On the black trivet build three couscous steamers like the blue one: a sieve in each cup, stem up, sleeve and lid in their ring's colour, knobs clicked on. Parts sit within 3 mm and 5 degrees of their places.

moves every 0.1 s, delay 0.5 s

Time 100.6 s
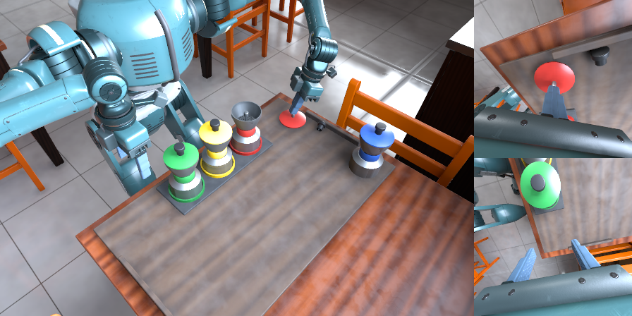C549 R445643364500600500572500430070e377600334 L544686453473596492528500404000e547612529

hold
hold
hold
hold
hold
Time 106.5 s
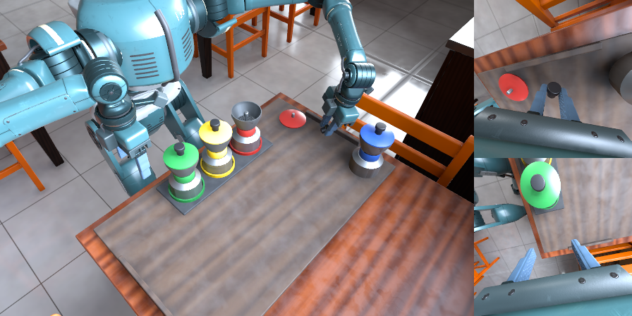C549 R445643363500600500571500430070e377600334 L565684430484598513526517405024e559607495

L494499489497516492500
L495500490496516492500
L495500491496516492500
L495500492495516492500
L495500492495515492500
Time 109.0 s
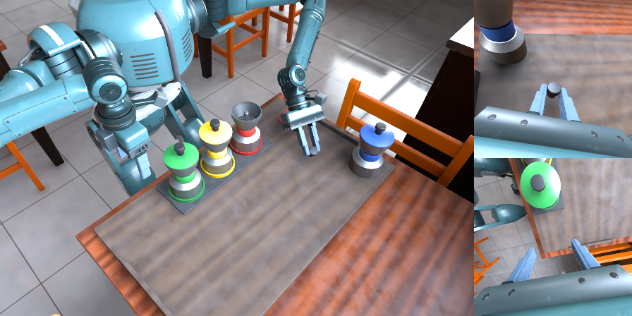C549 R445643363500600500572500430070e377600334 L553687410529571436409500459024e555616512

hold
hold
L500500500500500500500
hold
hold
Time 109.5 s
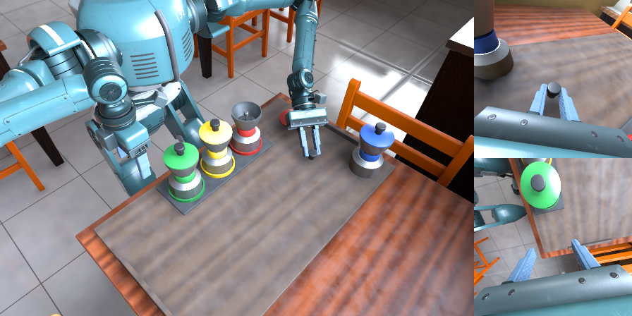C549 R445643364500600500572500430070e377600334 L553689409513557419401500484024e550625522

L500504500
L500507500
L500507500
L500505500
L500504500
L500503500
hold
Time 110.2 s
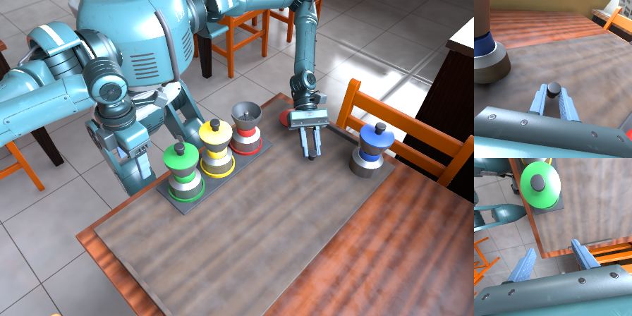C549 R445643363500600500572500430070e377600334 L553689409510554417401500488024e550626523

L500502500500500500520
hold
hold
hold
L500499500501500500500
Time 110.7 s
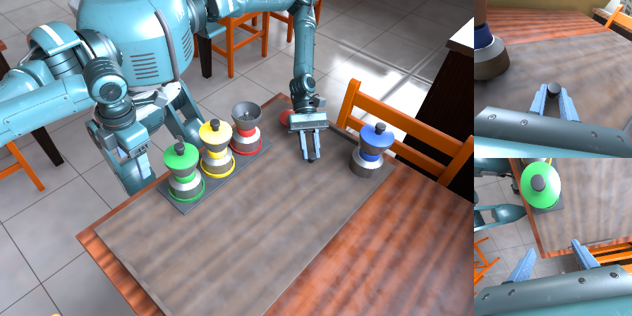C549 R445643364500600500572500430070e377600334 L553692409510554416401500488024e549629523

L500497499504500500500e503494497
L500494499508500501500e505490494
L499493499513501502500
L499492499517502502500
L499492499519502502500
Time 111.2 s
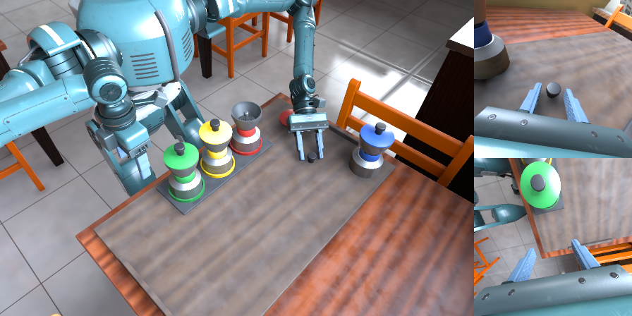C549 R445643364500600500572500430070e377600334 L553693409510554416401500488044e549629523

L498494500519502502500
L499496501519502502500
L500497501520502502500
L499497501519502502500
L499497501519502501500
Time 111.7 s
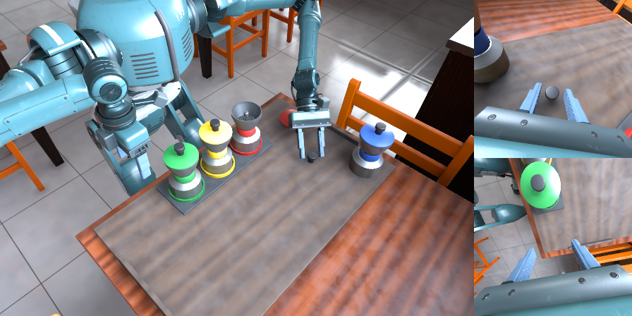C549 R445643364500600500571500430070e377600334 L553689408508568427401500490044e552622519

L500499501519502501500
L501499501519502501500
L500500502519501501500
Re500500500 L500500502519502501500e501490465
L500500501515502500500
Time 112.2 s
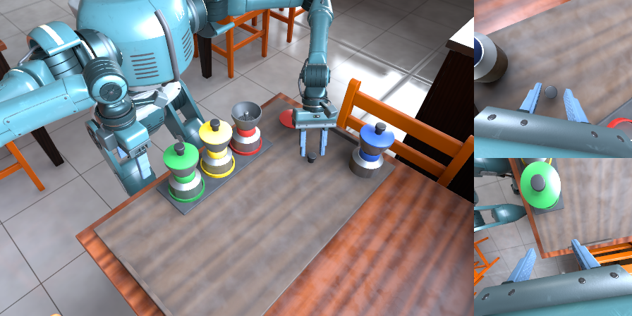C549 R445643363500600500571500430070e377600334 L552686408503590456400500493044e557616506

L501500500511501500500
L500500501
L500500500502500500500
hold
hold
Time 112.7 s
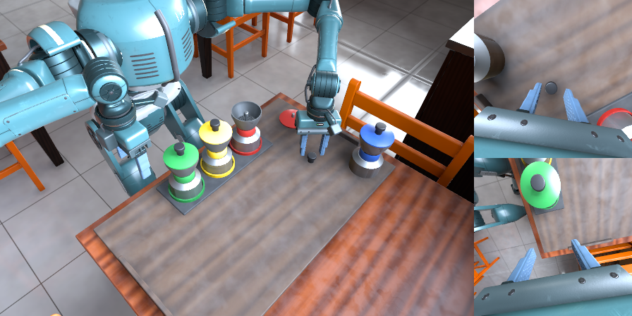C549 R445643364500600500572500430070e377600334 L552686409500600490400499497044e559612488

hold
L501505500
L502511500500500499500
L502513500
L501511500
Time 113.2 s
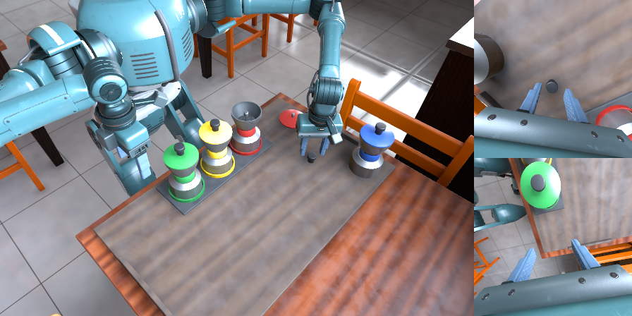C549 R445643364500600500572500430070e377600334 L552686409500600501400500498044e559611483

L500508500
L500505500
L500503500
hold
hold
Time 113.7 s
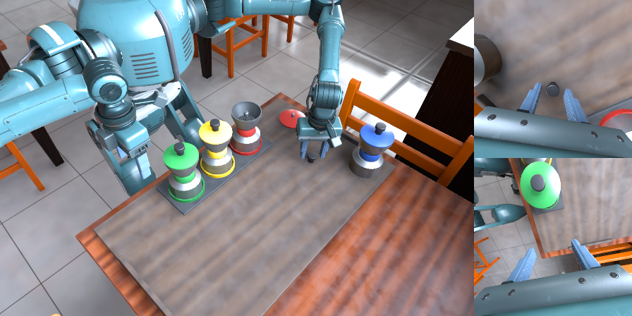C549 R445643363500600500572500430070e377600334 L553689409501600501400501498044e559612482

L500500500500500500460
L500500500500500500460
L500500500500500500460
hold
hold
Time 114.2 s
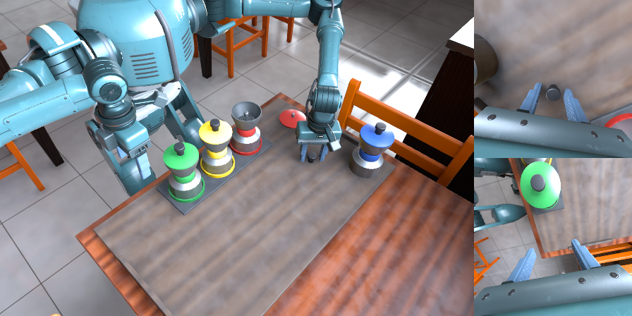C549 R445643364500600500571500430070e377600334 L553692409501600501400501498044e559614482

hold
hold
hold
L499493501
L499487504
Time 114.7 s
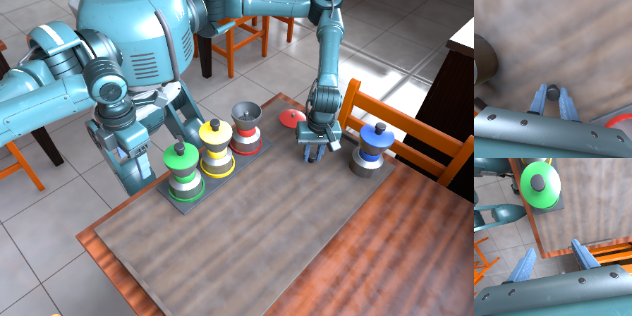C549 R445643364500600500572500430070e377600334 L553692409501600501400501498024e559614482

L497484513
L496484523
L493484534
L491484542
L489486548
L489487549
L490489548
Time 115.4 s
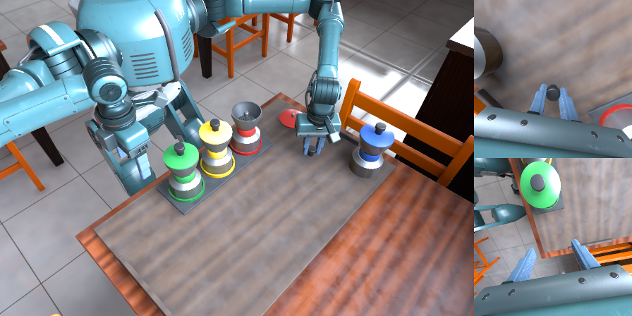C549 R445643363500600500572500430070e377600334 L552687413501600500400501498024e559612485

L491491544
L492497537
L494502527
L497507515
L499510507
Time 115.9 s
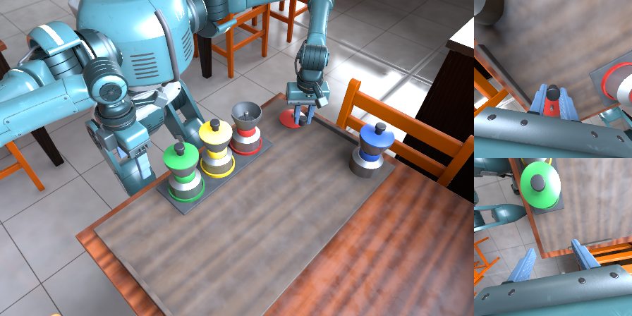C549 R445643364500600500572500430070e377600334 L547679437501600500400501498024e556609509

L500508502
L500505500
L500502500499500500500
hold
hold
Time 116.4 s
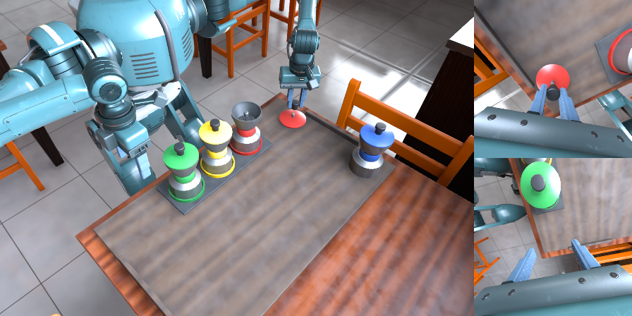C549 R445643364500600500571500430070e377600334 L544679452501600501400501498024e549611527

hold
hold
L500502500
L500505500
L500507500501500500500
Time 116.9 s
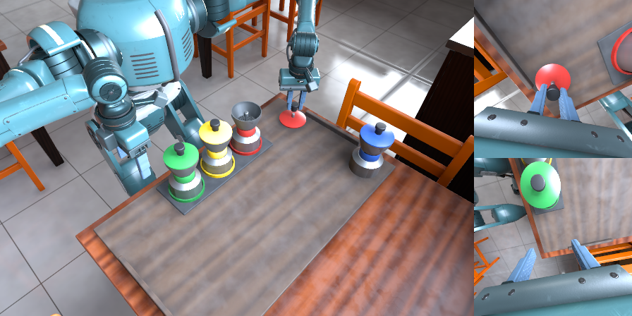C549 R445643363500600500572500430070e377600334 L544681453501600500400501498024e549612527

L500508500
L500508500e502499497
L500507500e502499498
L500504500e500500499
Le500500501
hold
L500500500
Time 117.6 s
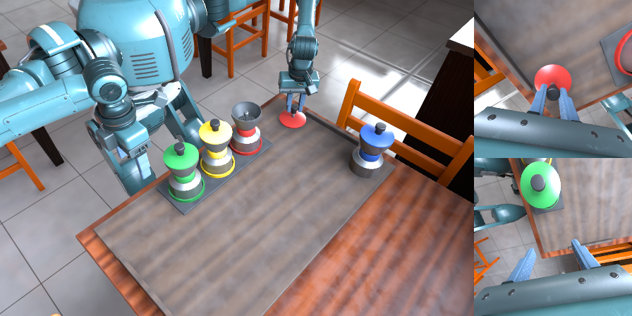C549 R445643363500600500572500430070e377600334 L544684453501600501400501498024e549613526

L500501500
L500504500
L500507500
L500509500
L500509500
L500510500
